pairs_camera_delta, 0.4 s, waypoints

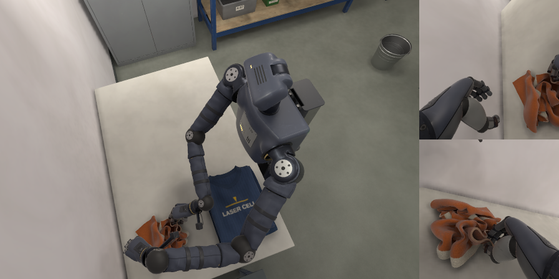R -156 411 1236, -18 68 71, -98 -15 -11, 1, tips 16 42 122, 21 58 125, 4 57 123, -12 56 122, -28 58 109. L -264 440 988, -14 61 78, 78 55 -30, 46, tips 15 -16 124, 21 -78 125, 4 -77 125, -13 -78 122, -28 -81 109. Base. Camera 2113, -4 -43 -90

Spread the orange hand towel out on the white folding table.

R: position x=-1 y=+0 z=-1 rotation rx=-0.1 ry=+0.2 rz=+0.4 grip=-1 thumb thumb_x=+4 thumb_y=+28 thumb_z=-15 index index_x=-1 index_y=-21 index_z=-8 middle middle_x=+1 middle_y=-7 middle_z=-2 ring ring_x=+0 ring_y=-3 ring_z=+0 little little_x=+0 little_y=-3 little_z=+0 | L: position x=+1 y=+0 z=+0 rotation rx=+0.2 ry=+0.0 rz=-0.4 grip=-1 thumb thumb_x=+0 thumb_y=+0 thumb_z=+0 index index_x=+0 index_y=-1 index_z=+0 middle middle_x=+0 middle_y=+0 middle_z=+0 ring ring_x=+0 ring_y=+0 ring_z=+0 little little_x=+0 little_y=+0 little_z=+0
